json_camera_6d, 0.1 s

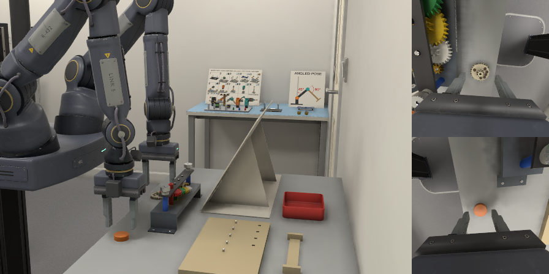R -202 204 1135, -1 98 21, 97 5 -22, 51. L -140 136 1430, -1 98 21, -97 -5 22, 68. Base. Camera 1257, 1 -98 -21
{"right": {"position": [-0.202, 0.204, 1.135], "rotation": [0.226, -0.201, 0.953, 0.974, 0.055, -0.219], "gripper": 0.051}, "left": {"position": [-0.140, 0.136, 1.430], "rotation": [-0.223, 0.200, -0.954, -0.975, -0.053, 0.217], "gripper": 0.068}, "base": [0.000, 0.000, 0.000]}

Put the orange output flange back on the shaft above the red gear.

{"right": {"position": [-0.202, 0.203, 1.136], "rotation": [0.227, -0.200, 0.953, 0.974, 0.055, -0.220], "gripper": 0.051}, "left": {"position": [-0.139, 0.140, 1.431], "rotation": [-0.225, 0.199, -0.954, -0.974, -0.052, 0.220], "gripper": 0.068}, "base": [0.000, 0.000, 0.000]}
